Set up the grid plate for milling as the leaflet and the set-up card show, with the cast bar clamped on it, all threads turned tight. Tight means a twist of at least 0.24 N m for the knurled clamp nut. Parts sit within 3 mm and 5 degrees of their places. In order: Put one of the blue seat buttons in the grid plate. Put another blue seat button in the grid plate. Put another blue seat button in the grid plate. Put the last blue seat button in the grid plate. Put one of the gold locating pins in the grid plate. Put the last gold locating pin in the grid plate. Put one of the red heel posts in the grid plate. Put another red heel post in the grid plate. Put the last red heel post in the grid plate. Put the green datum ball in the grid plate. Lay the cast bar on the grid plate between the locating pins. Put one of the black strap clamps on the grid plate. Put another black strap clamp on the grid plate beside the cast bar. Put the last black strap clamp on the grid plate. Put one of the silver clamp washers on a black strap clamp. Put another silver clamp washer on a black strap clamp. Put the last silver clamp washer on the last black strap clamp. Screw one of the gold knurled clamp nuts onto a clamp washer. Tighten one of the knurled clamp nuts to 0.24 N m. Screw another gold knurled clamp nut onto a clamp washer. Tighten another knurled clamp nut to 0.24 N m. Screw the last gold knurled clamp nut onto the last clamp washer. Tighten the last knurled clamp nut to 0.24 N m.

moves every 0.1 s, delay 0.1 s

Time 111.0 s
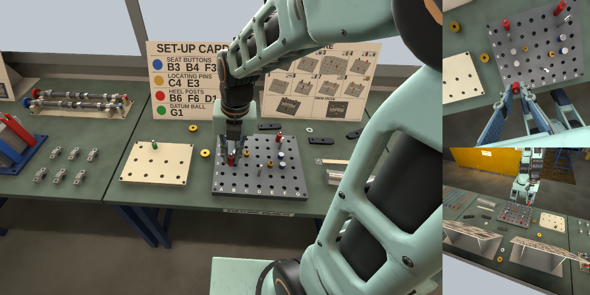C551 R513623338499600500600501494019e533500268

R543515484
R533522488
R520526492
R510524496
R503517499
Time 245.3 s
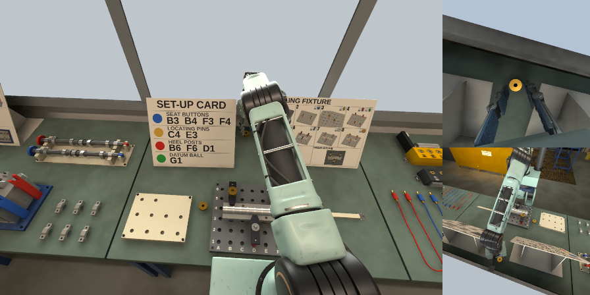C551 R531688429502600505590496544040e525582346

R500509500
R500504500
hold
R500500500500500500487
hold
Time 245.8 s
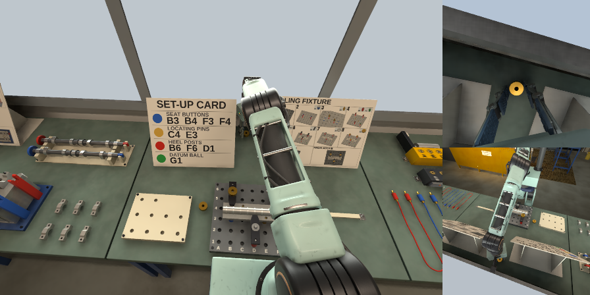C551 R530691430502600505589496545040e525584346

hold
hold
hold
hold
R500499500500500500490
R501493500500499500500
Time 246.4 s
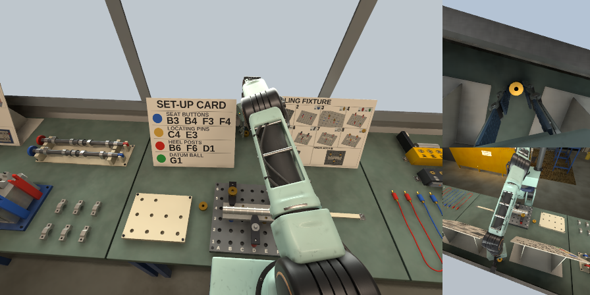C551 R530691430502600505589496545033e525584346

R501483499500497500500
R500468498500493500500
R500457496499489500500
R502450492499486500500
R503449487499486500500
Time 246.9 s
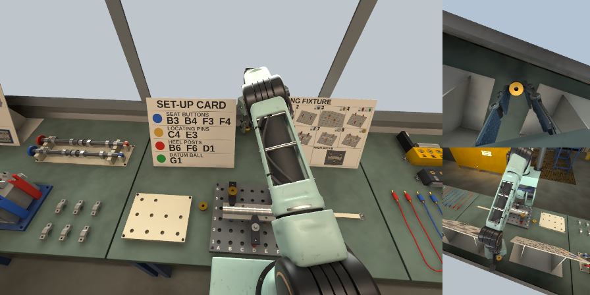C551 R531676428501600505583496556033e525568344

R504449481499486500500e498451484
R505451475499485500500
R506456469499485500500
R508461463498486499500
R509469457498486499500
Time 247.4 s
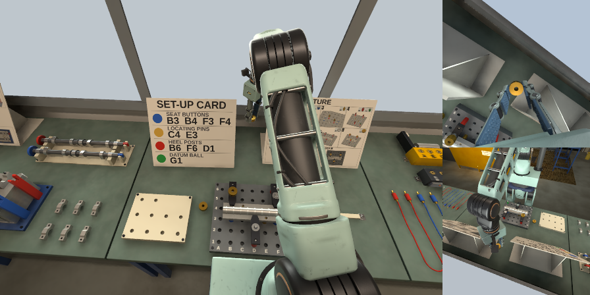C551 R533651416499600505564496576033e525540331

R510476452499485500500
R512483449499485500500
R512488447498486500500
R511494447498486500500
R511497447499485500500e508475468
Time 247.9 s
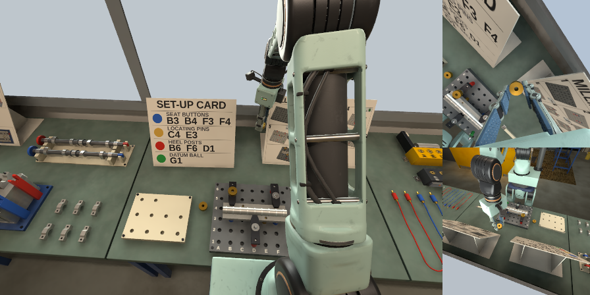C551 R539640389498600504541497591033e531519313

R512500446499485500500
R512503446499486500500
R512507447499486500500
R511511448499486500500
R510517450499485500500
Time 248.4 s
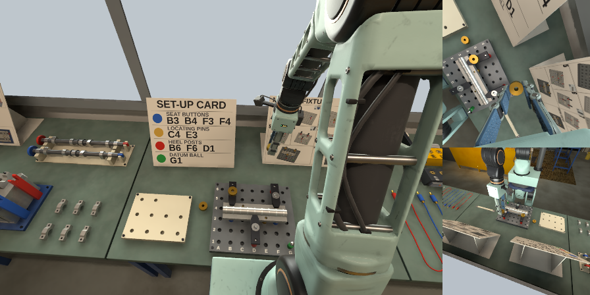C551 R546642360497600504515496599033e536508296

R510523454499485500500
R509531460499486500500
R507537468500487500500
R504538479500488499500
R502534490500490499500
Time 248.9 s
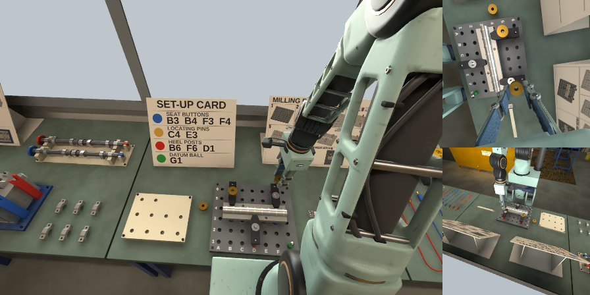C551 R550658339496600503489497599033e543510300

R501525496500494500500
R501517498500497500500
R500507499500498500500
hold
hold
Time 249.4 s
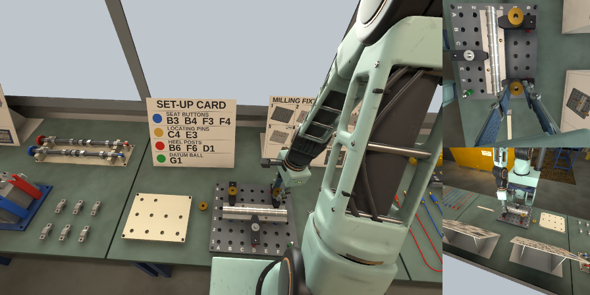C551 R550668337496600502480497598033e547515306

hold
R500500500
R500501501500500501500
R500503501
R500504501499500501500
R500504500
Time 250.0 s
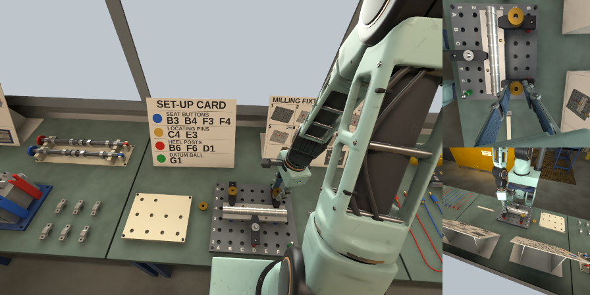C551 R550669337495600502480497598033e548516307

R500503500
R500503500
R500500500
hold
hold
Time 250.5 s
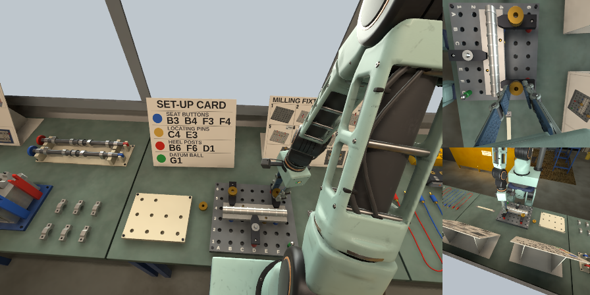C551 R550669337495600502480497598033e549516308

hold
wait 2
R500500500500508500500
R500500500500516500500
R500500500500520500500
R500500500500520500500
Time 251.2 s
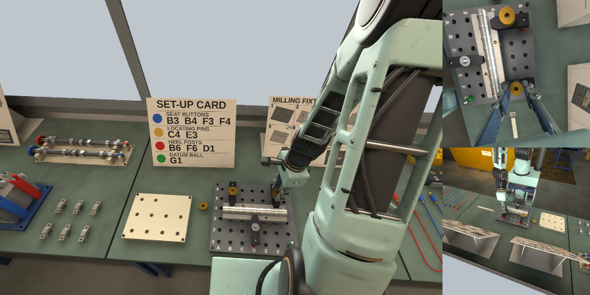C551 R550669337495600502499498600033e547516308

R500500500500519500500
R500500500500519500500
R500500500500519500500
R500500500500519500500
R500500500500519500500
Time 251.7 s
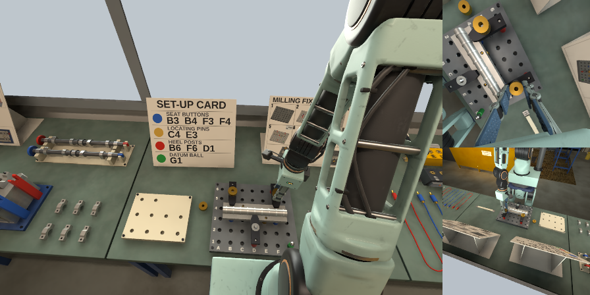C551 R550669337497600504534498594033e544516308

R500500500500519500500
R500500500500519500500
R500500500500519500500
R500500500501519500500
R500500500501519500500
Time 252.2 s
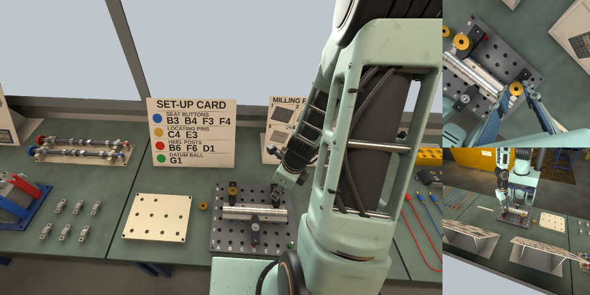C551 R550669337498600505565497576033e541516309

R500500500500519500500
R500500500500520500500
R500500500501519500500
R500500500501519500500
R500500500500519500500e488501502
